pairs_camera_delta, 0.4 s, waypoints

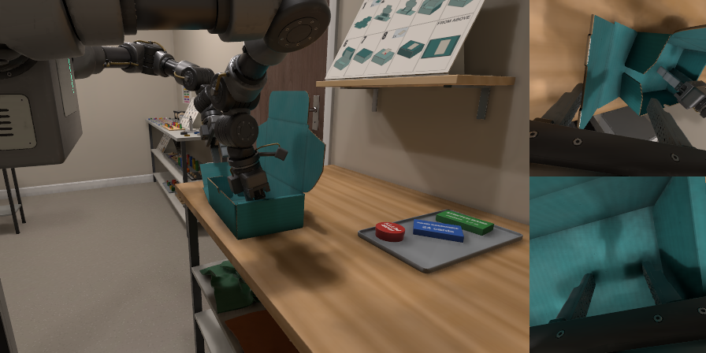R -12 92 744, 23 91 34, 38 24 -89, 66. L -128 -49 945, 24 92 -31, 33 -38 -87, 85. Base. Camera 297, 0 -97 -26

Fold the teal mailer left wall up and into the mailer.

R: position x=+0 y=+9 z=+2 rotation rx=+0.1 ry=-0.1 rz=+0.4 | L: position x=+11 y=+14 z=-19 rotation rx=-1.0 ry=+0.1 rz=-0.4 grip=-1 | base forward=+0 left=+0 turn_left=+0.0
